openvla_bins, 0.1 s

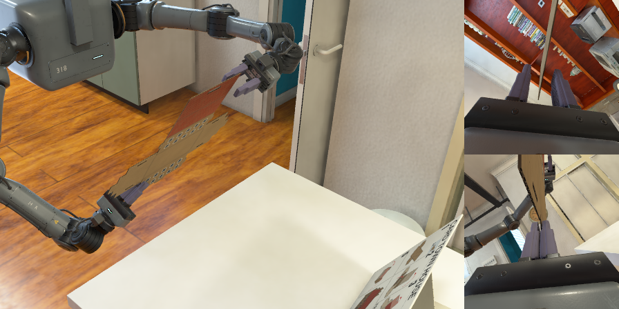R -245 79 1495, 71 -70 -1, 68 69 -27, 6. L 3 -172 1357, -69 42 -58, 63 75 -20, 36. Base. Camera 987, 3 -84 -54

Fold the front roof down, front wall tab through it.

128 128 128 128 128 128 1 125 130 126 128 128 128 7 128 128 128
